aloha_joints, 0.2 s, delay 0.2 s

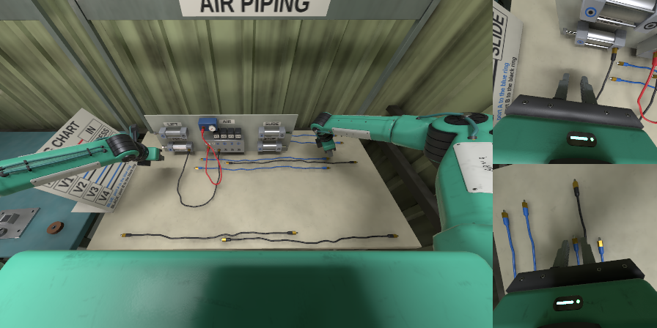R joints 84 38 -116 73 -110 79 -46, 674 -418 62, 0 -50 -87, -100 1 0, 24. L joints 74 71 -98 112 50 -51 56, 588 395 120, 50 0 -87, -1 -100 0, 24. Torso joints 768. Base. Head 0 53. Camera 130 1 690, 60 0 -80, 0 -100 0
[1.297, 1.238, -1.703, 1.954, 0.876, -0.897, 0.981, 0.22, 1.472, 0.661, -2.028, 1.267, -1.916, 1.386, -0.811, 0.22, 0.768, 0.000, 0.000, 0.000, 0.002, 0.926]

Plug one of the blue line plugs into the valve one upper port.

[1.297, 1.239, -1.703, 1.955, 0.875, -0.897, 0.981, 0.21, 1.402, 0.610, -2.030, 1.175, -1.930, 1.329, -0.823, 0.21, 0.768, 0.000, 0.000, 0.000, 0.003, 0.926]
